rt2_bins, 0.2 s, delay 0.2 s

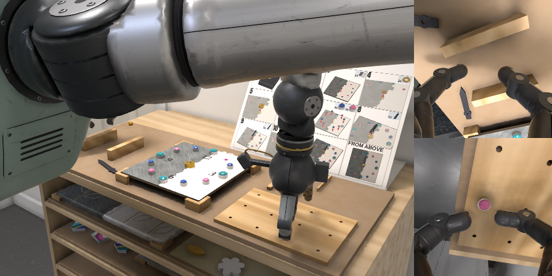R 384 -311 45, 0 1 -100, 95 31 0, 23, tips 0 -21 129, 23 102 130, 0 19 131, -23 102 129. L 494 312 92, 0 0 -100, 91 -42 0, 33, tips 0 26 145, 23 -101 131, 0 -25 147, -23 -102 129. Base. Camera -210 -577 465, 75 56 -36, 59 -80 -1

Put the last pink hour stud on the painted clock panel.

0 129 129 128 128 128 128 209 128 128 128 128 128 128 128 128 128 128 128 128 128 128 128 128 128 128 188 128 128 128 128 128 128 128 128 128 128 128 128 128 128 128
